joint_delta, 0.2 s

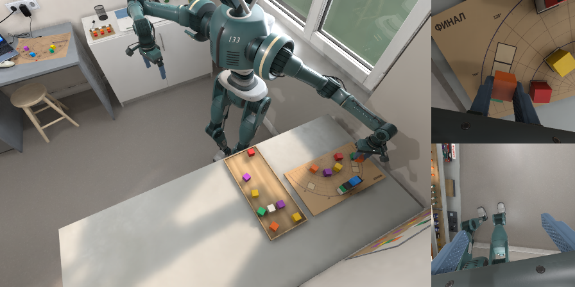R joints 103 62 -87 127 -76 98 -114, 348 -229 355, 0 0 -100, 0 -100 0, 110. L joints -50 32 79 64 56 -86 -44, -101 704 71, 1 -1 -100, 58 -82 1, 29. Torso joints 483. Base. Camera 763 606 1050, -37 -40 -83, -70 72 -3

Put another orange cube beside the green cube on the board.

L526507474449488543474492 B500500500
